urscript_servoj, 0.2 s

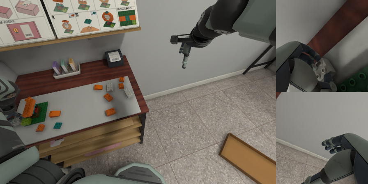R joints 154 14 41 96 46 -22 -11, 550 -115 1104, 0 0 -100, 100 0 0, 81, tips 13 -10 103, 18 89 104, 3 90 105, -11 90 102. L joints 132 46 -29 83 35 -20 54, 292 672 817, 6 -8 -99, 55 -83 10, 17, tips 14 -18 90, 14 -59 91, 5 -37 59, -8 -34 53. Torso joints 673. Base. Camera 128 13 1398, 60 8 -79, 14 -99 0
servoj([2.6797, 0.2460, 0.7219, 1.6695, 0.8103, -0.3804, -0.1940]) # right
rq_move(0) # right
set_thumb([0.013, -0.010, 0.103]) # right
set_index([0.018, 0.089, 0.104]) # right
set_middle([0.003, 0.090, 0.105]) # right
set_ring([-0.011, 0.090, 0.102]) # right
servoj([2.3110, 0.8000, -0.5050, 1.4455, 0.6184, -0.3438, 0.9446]) # left
rq_move(202) # left
set_thumb([0.014, -0.018, 0.090]) # left
set_index([0.014, -0.059, 0.091]) # left
set_middle([0.005, -0.037, 0.059]) # left
set_ring([-0.008, -0.034, 0.053]) # left
set_torso([0.673])
set_base([0.000, 0.000, 0.0000])

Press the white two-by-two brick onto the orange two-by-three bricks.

servoj([2.3158, 0.7976, -0.5078, 1.4471, 0.6195, -0.3459, 0.9432]) # left
rq_move(249) # left
set_thumb([0.015, -0.029, 0.087]) # left
set_index([0.016, -0.047, 0.087]) # left
set_middle([0.005, -0.037, 0.057]) # left
set_ring([-0.008, -0.034, 0.051]) # left
set_base([0.000, 0.000, -0.0002])
